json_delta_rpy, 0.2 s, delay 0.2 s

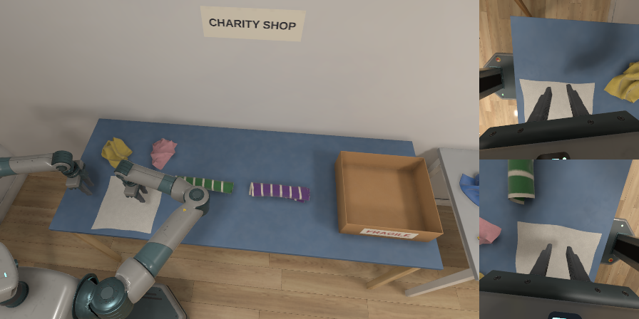R 566 -103 925, 0 0 -100, -100 1 0, 37. L 571 161 949, -1 0 -100, 98 20 -1, 39. Base. Camera -2 -655 2245, 53 7 -85, 10 -100 -2

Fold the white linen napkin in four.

{"right": {"position": {"x": 0.5, "y": -4.3, "z": -1.6}}, "left": {"position": {"x": 0.2, "y": -12.8, "z": -8.6}, "rotation": {"roll": 0.1, "pitch": -0.1, "yaw": -3.3}}}
